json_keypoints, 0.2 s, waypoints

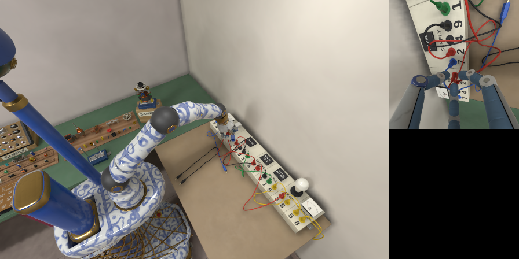R 670 68 156, 32 6 -94, -76 62 -22, 21, tips 0 -18 147, 16 9 147, -16 10 146. Base. Camera 235 -506 1052, 24 60 -76, 88 -47 -10
{"arm": {"points": [631.4, 60.6, 268.8, 685.8, 55.0, 160.1, 655.0, 80.1, 151.0], "thumb": [0.0, -18.0, 146.9], "index": [16.1, 9.2, 146.5], "middle": [-16.2, 9.5, 146.5]}, "base": [0.0, 0.0, 0.000]}

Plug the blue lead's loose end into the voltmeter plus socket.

{"arm": {"points": [624.3, 69.4, 285.2, 666.7, 55.3, 171.9, 631.4, 75.2, 163.7], "thumb": [0.0, -18.2, 146.8], "index": [15.4, 8.7, 146.5], "middle": [-17.1, 10.3, 146.6]}, "base": [0.1, 0.0, 0.000]}
